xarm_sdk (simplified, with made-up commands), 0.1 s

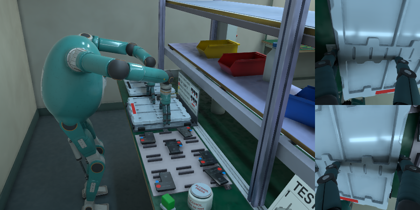R 450 -348 50, 0 18 -98, 0 -98 -18, 126, tips 0 -75 145, 12 74 146, -12 74 146. L 428 -115 48, 1 -18 -98, 0 -98 18, 126, tips 0 75 146, 12 -74 146, -12 -75 146. Base. Camera 108 -1662 709, 21 89 -40, 98 -22 1
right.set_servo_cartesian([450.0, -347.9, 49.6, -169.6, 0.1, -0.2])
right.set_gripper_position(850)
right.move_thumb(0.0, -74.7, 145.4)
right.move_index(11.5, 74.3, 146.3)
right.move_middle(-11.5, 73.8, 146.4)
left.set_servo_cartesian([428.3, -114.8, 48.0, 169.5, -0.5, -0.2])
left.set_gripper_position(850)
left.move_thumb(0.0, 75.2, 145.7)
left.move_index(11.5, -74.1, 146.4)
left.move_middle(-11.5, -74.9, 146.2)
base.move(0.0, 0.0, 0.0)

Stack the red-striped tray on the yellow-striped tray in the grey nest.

right.set_servo_cartesian([450.1, -340.5, 41.6, -168.9, 0.0, 0.0])
right.set_gripper_position(785)
right.move_thumb(0.0, -75.7, 145.2)
right.move_index(11.5, 60.5, 151.2)
right.move_middle(-11.5, 61.8, 151.4)
left.set_servo_cartesian([427.2, -120.2, 40.0, 168.7, -0.7, -0.4])
left.set_gripper_position(794)
left.move_thumb(0.0, 75.4, 145.6)
left.move_index(11.5, -61.6, 150.3)
left.move_middle(-11.5, -60.2, 151.0)
